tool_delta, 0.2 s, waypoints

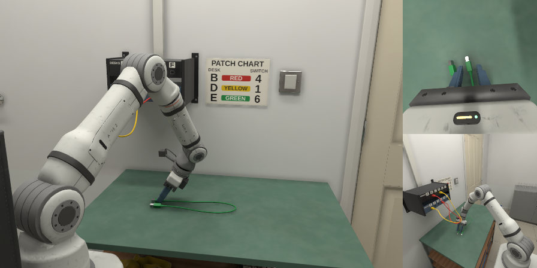R -136 535 1143, -53 84 12, 15 -5 99, 32. Base. Camera 1380, 0 25 97, 100 -1 0

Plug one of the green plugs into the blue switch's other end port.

R498499504
